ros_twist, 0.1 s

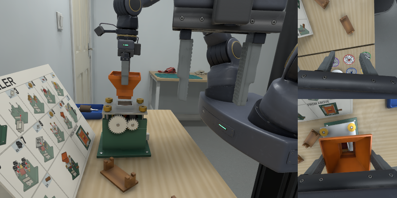R 464 -89 235, 0 -1 -100, -9 -100 1, 100. L 374 331 292, 0 0 -100, -96 27 0, 60. Base. Camera 490 553 345, -16 -95 -27, -99 15 6

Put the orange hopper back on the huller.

right_twist: {linear: {x: 0.003, y: 0.053, z: -0.027}, angular: {x: 0.00, y: 0.00, z: 0.19}}
right_gripper: {position: 0.096}
left_twist: {linear: {x: 0.000, y: 0.000, z: 0.000}, angular: {x: 0.00, y: 0.00, z: 0.00}}
left_gripper: {position: 0.060}
cmd_vel: {linear: {x: 0.000, y: 0.000}, angular: {z: 0.00}}
